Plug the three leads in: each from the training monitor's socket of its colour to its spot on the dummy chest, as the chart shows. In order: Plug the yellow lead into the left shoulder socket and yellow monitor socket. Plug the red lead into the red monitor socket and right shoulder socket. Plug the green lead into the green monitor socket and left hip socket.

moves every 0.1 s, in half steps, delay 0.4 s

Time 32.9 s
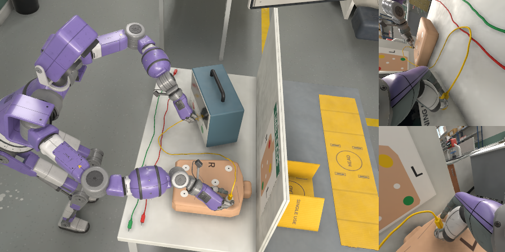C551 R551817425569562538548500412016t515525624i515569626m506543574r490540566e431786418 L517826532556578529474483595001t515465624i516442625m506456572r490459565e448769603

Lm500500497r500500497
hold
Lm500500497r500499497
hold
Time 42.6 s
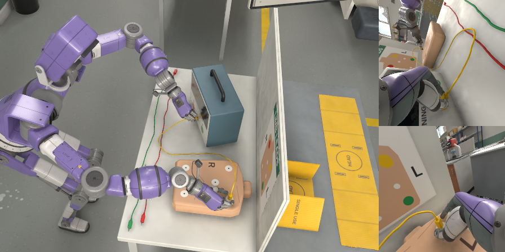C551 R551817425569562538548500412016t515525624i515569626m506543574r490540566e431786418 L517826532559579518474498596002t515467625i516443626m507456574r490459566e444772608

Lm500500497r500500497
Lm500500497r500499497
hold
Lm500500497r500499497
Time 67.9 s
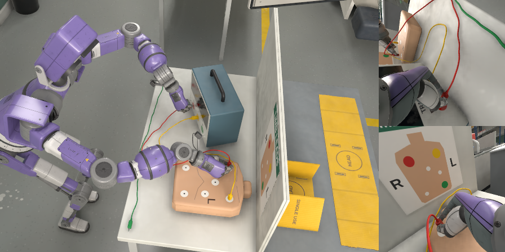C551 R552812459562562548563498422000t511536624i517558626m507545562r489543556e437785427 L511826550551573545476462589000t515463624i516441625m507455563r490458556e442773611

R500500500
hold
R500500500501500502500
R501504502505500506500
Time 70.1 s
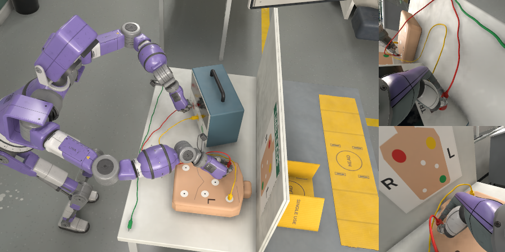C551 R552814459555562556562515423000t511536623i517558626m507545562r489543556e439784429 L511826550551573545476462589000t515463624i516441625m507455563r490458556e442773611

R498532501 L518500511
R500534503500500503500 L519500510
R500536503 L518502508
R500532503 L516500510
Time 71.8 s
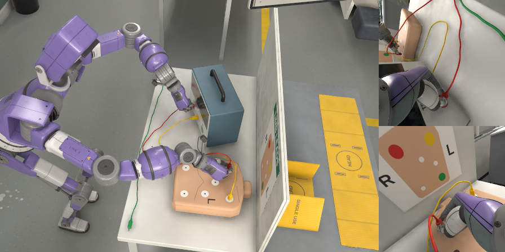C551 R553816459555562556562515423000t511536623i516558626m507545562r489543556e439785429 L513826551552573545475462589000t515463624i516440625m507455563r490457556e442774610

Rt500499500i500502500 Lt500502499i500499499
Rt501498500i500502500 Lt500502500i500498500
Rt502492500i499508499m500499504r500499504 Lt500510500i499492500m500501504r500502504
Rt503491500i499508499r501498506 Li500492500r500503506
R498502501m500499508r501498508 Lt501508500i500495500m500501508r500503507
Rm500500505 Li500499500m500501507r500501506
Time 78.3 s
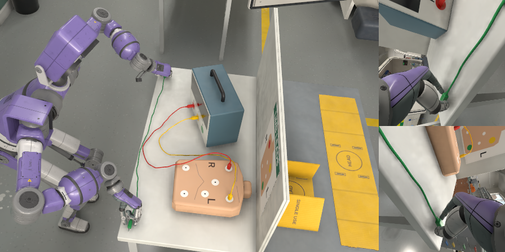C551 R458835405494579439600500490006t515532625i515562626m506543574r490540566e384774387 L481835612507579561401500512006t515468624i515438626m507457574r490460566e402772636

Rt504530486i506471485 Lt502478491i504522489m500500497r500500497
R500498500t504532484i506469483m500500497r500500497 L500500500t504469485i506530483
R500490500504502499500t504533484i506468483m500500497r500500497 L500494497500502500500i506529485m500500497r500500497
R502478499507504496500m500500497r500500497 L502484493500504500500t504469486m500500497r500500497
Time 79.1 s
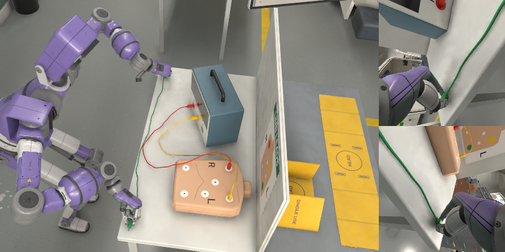C551 R458834405494580440599500489000t515536624i517558626m506544570r490540562e383773387 L481834612507579561401500512000t515465624i516443625m507457571r490460563e402772636

R525424508532512486500 L518470416504528505500e548500485
R529430509532512486500t506532485m500500497 L520476409504530505500
R531432508532512486500r500501499 L520478407505530506500m500500497r500499498
R532436510534512484500 L519480402505532506500
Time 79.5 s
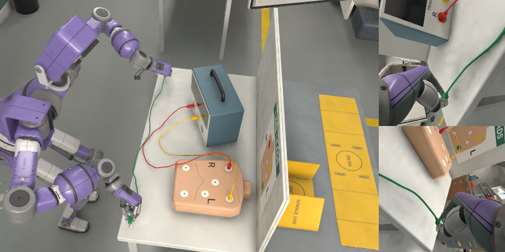C551 R460823406497588453599495484000t514536624i516558626m506544567r490540559e378770386 L483828604513578561403498524000t515465624i516443625m507456568r490460559e405772635

R533448511534510484500m500501498r500501499 L521478401504532505500
R537460513534510484500 L522480402504532505500m500499499r500499499
R539474514532510486500e511490501 L520484404505530506500
R543486516532512486500 L520488404505530506500
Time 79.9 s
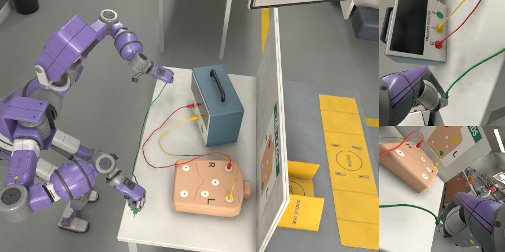C551 R466809409503597475596490474000t515536624i516558626m507544564r490542557e377767386 L487823586523576560410493543001t515465624i516443625m507456565r490458557e417773630

R544492518535512486500 L522494402502530506500
R546496516535512486500 L520500404502528506500e561500445
R544496518534512484500e514500501 L520504404504526505500e560500441
R544498518534512484500 L522508402504526505500e558502435
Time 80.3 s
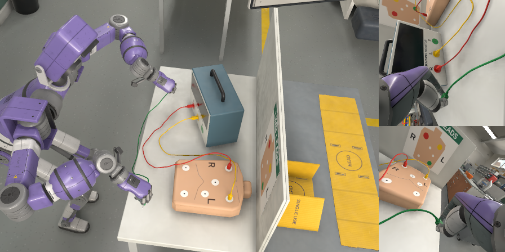C551 R475801413514599500592487463001t515536624i516558626m507545562r490542556e379766387 L492818563534575556424487563001t515465624i516443625m507455563r490457556e431773621

R543494516533510483500 L522510402503528503500e551504433
R543498516532510486500 L520512404503528503500e545504435
R544496518534512484500 L521512401504528505500e542504432
R544498518534512484500 L522510405504526505500e538502431
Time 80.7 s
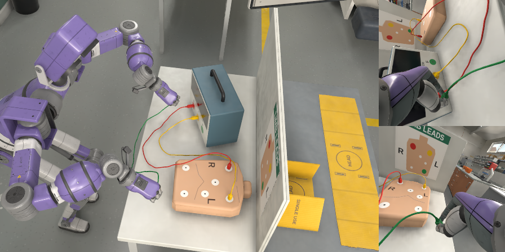C551 R484801417523595520588488454001t515536624i516558626m507545562r490542556e383766387 L496819545541575552436483575001t515465624i516443625m507455563r490457556e443773609

R542502519532512486500 L525510415503524503500
R542506519531510487500 L528512428503524503500
R541516517530510485500 L537512450501522504500
R537526516526510488500 L541512471501518504500
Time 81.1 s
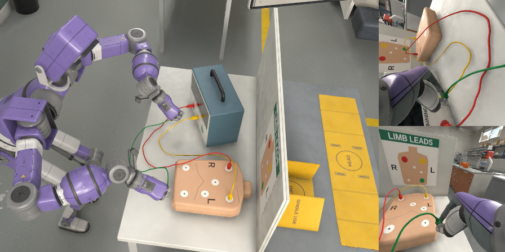C551 R493799421535585539583491444001t515536624i516558626m507545562r490542556e386767388 L501821525548575545452479585001t515465624i516443625m507455563r490457556e452774594

R529532512522508489500 L542512493501514502500
R523534512516506491500 L538512504501510502500
R515528505512504495500 L529508509500506500500
R510520505507502496500t507532485i506469484r500501500 L520504504500504500500
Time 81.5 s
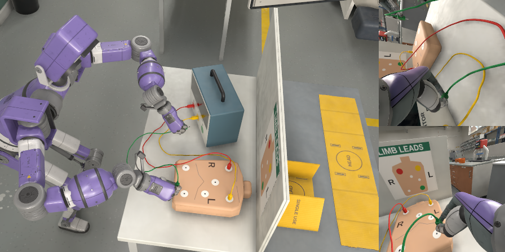C551 R502801426546571553578496437001t515536624i516558626m507545562r490542556e391770389 L508824512552576539467476591001t515465624i516443625m507455563r490457556e456774585

R504508502503502497500 L511502504
L503500500500502500500
R500500500
hold
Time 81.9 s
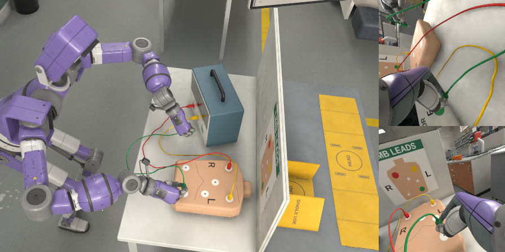C551 R507807428551562559575500434001t515536624i516558626m507545562r490542556e393773390 L515826512554576536473474593001t515465624i516443625m507455563r490457556e456775585

hold
R500506500 L504502502
R500510500 L508502503
R500516497 L510502505
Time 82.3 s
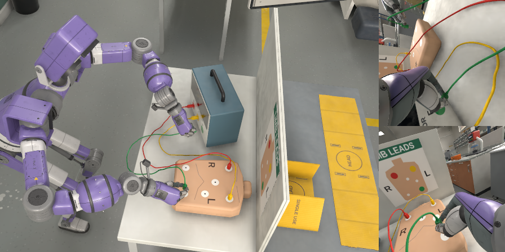C551 R507808428552562559575500434001t516536624i516558626m507545562r490543556e393774390 L516826512554576536474474593001t515465624i516443625m507455563r490457556e456775585

R500518497 L511500504
R500518500 L511500504
R500514500 L510500502
R500512500 L510500502
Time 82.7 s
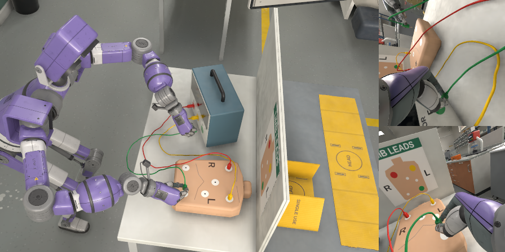C551 R507809428552562559575500434001t516536624i516558626m507545562r490543556e393774390 L517826513554576536474474593001t515465624i516443625m507455563r490457556e456775585

R500514500 L510500502
R500512500 L510500502
R500508500
L504500502
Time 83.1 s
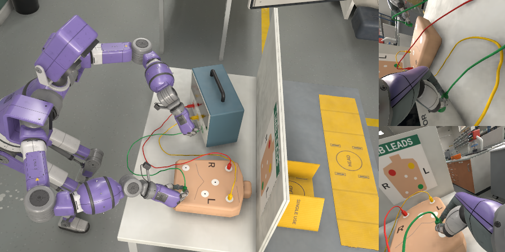C551 R507812428552562559575500434001t516536624i516558626m507545562r490543556e394776390 L519826513554576536474474593001t515465624i516443625m507455563r490457556e456775585

hold
hold
L501500502
hold
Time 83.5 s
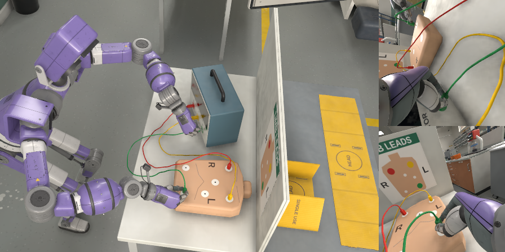C551 R507814428553561559575500434001t517536624i516558626m507545562r490543556e394776390 L520826513554576536474474593001t515465624i516442625m507455563r490457556e456776584

R498506504t503533485 L503500503
R497508505 L505500503t505470486
R497514505501500502500 L511500507
R498522504 L515500508
R498526504 L516500510e502492499
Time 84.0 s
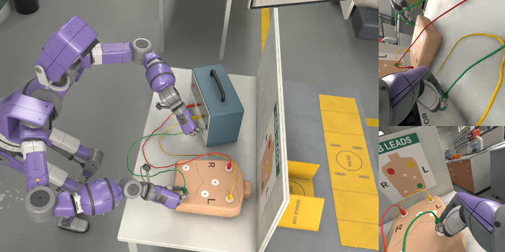C551 R507814428553561559575500434001t517536624i516558626m507545562r490543556e394776390 L520826514554576536474474593001t515465624i516442625m507455563r490457556e456775584

R498526504 L516500510
R498528504 L518500511
R500532506 L518502511
R500528506 L518500511
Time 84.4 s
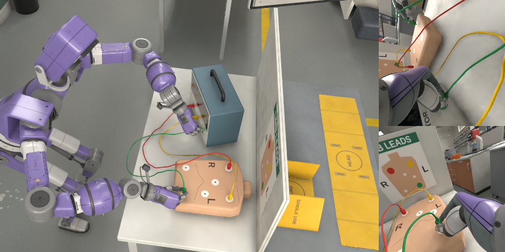C551 R507815428553561559575500434001t516536624i516558626m507545562r490543556e393777390 L521826514554576536475475593001t516465624i516442625m507455563r490457556e456775584

R500524506t499531485i506467483 L518500511
R500524506
R500524506
hold
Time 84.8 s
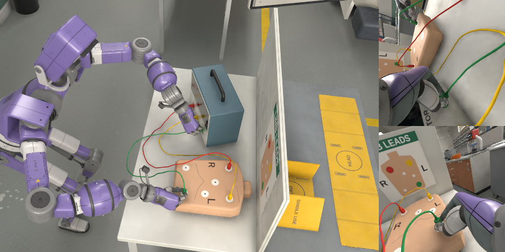C551 R507817428553561559575499433000t520537624i516559626m507545562r490543556e393778390 L523826514554577535475475593001t517465624i516442625m507455563r490457556e456774584

hold
R501508504 L504502505t501471487
R501496502 L494502500
R501494502 L494502500
Rt501531485
hold
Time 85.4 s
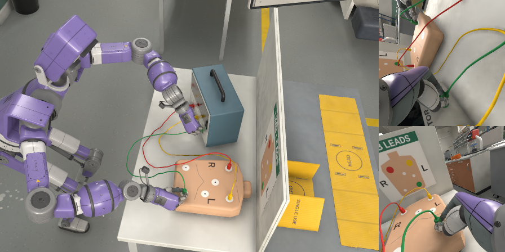C551 R507817428554560559575499433000t520537624i516559626m507545562r490543556e393778390 L523826514554577535475475593001t518464623i516442625m507455563r490457556e456775584

hold
hold
hold
R500496503
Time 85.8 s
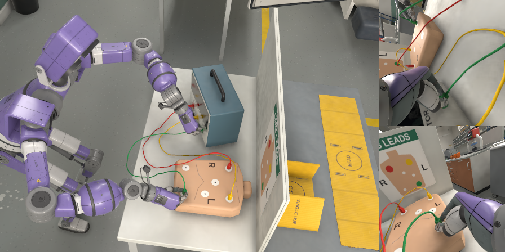C551 R507817428552562559575500433000t517537624i516559626m507545562r490543556e394777390 L523826514554576536474474593001t516465624i516442625m507455563r490457556e456775584

hold
Rt503531485
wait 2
Rt501517494i503482494 Lt502484495i503516494
R500498500t499500500i500499500 L498500501t500499500i500501500
Rt500499500i500501500 Lt500501500i500499500
R500500500t500498500i500501500 Lt500501500i500499500
Rt501499499i500501499 Lt500502499i500499499
Rt501498499i500502499 Lt500503499i499498499
Rt500492500i500507499m500499504r500498504 Lt500508500i499492499m500500502r500501504
Rt498491500i499509499r500499505 Li500491500m500501507r500502506
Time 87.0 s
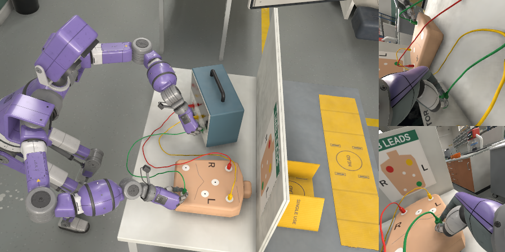C551 R507816428552561559575500434004t517535625i515561627m507545562r490543556e394777390 L522826514554576536474474593004t516466624i516440626m507455563r490457556e456775584

R499502498i500506500m500499508r500499505 Li500494500m499500505r500502508
R499504498i500502500m500500505r500499505 Lm499500503
Ri500499500r500499505 Lm500500502r500500504
Rm500500502r500499504
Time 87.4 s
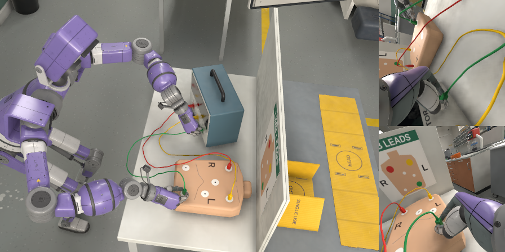C551 R507816428552561559575500434010t517530624i515566625m507544564r490542558e394777390 L522826514554576536474474593011t515471624i515435625m507455564r490458558e456775584

Rm500500502 Lm500500502r500500502
Lm500500502
R497498497m500500502 L499498498m500500502
R494494492m500500502 L495492497m500500502
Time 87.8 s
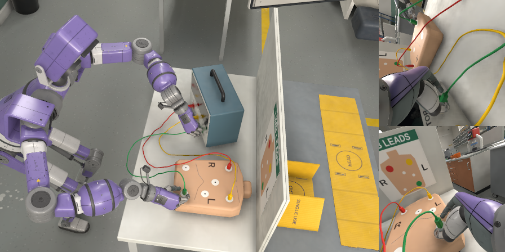C551 R507817428552561559575500434017t516525624i515570625m507544570r490541564e393777390 L522826514554576536474474593016t515475624i515431625m506456569r490459565e456775584

R488486486 L487482490m500500502
R480476480m499500502 L478470487m500500502
R472464477 L470460486
R461454478 L461448488
R452444483 L453440491
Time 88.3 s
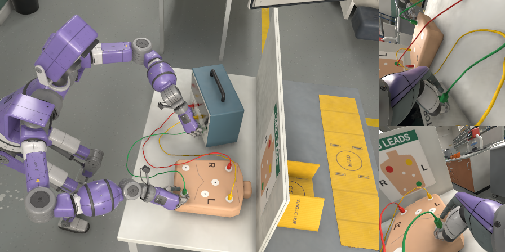C551 R506816427552561559575500434017t516525624i515569625m507543573r490541565e392777390 L521824514554576536474474593016t515475624i515431625m507456572r490460566e456774584

R447436493 L446434496e496460511
R448438500 L446436501
R451444505 L451442505
R460452505 L460452505
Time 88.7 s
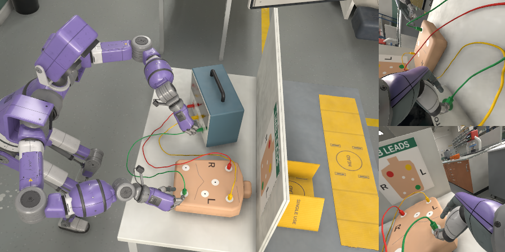C551 R500808423552561559575500433016t516525624i515569625m506543574r490541565e383772387 L515816511554576536474475593016t515475624i515431625m507456574r490460566e456769585

R471466503 L471466503
R483480501 L484482503
hold
L500498500
